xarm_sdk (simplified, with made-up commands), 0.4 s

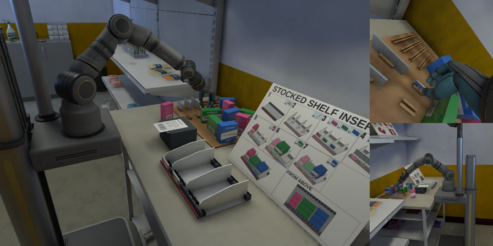R 610 63 56, 0 0 -100, 100 0 0, 14, tips 13 26 104, 17 53 105, 4 52 105. Base. Camera 45 -867 495, 40 81 -44, 90 -43 3
arm.set_servo_cartesian([610.2, 63.5, 56.3, 179.9, 0.2, 90.1])
arm.set_gripper_position(150)
arm.move_thumb(12.9, 25.7, 104.0)
arm.move_index(17.3, 52.6, 105.3)
arm.move_middle(3.7, 52.4, 105.0)
base.move(0.0, 0.0, 0.0)

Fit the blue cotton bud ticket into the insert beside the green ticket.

arm.set_servo_cartesian([610.1, 62.4, 37.3, 179.8, 0.1, 90.1])
arm.set_gripper_position(57)
arm.move_thumb(12.9, 28.7, 104.0)
arm.move_index(17.3, 46.1, 105.4)
arm.move_middle(3.7, 46.3, 105.1)
